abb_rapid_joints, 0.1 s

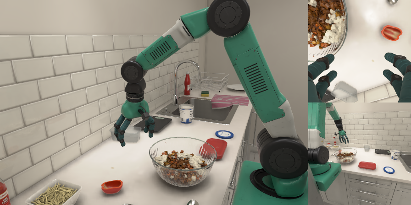R joints -8 19 106 -11 49 -43, 518 32 178, 13 -12 -98, 53 85 -4, 93, tips 18 -55 147, 18 55 146, -18 55 146, -18 -54 147. Torso joints 832. Camera 113 645 518, 45 -85 -28, -89 -46 -2
MoveAbsJ [-8.4,19.1,105.8,-10.8,49.3,-43.1], vmax, fine, tool0;
g_MoveTo 93.4;
Set_thumb [18.4,-54.6,146.5];
Set_index [18.4,54.9,146.5];
Set_middle [-18.4,54.9,146.5];
Set_ring [-18.4,-54.1,146.6];
Set_torso [831.7];

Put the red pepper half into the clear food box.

MoveAbsJ [-15.5,24.0,105.6,-16.0,45.4,-23.7], vmax, fine, tool0;
g_MoveTo 94.0;
Set_thumb [18.4,-54.7,146.5];
Set_index [18.4,55.5,146.4];
Set_middle [-18.4,55.5,146.4];
Set_ring [-18.4,-54.5,146.4];
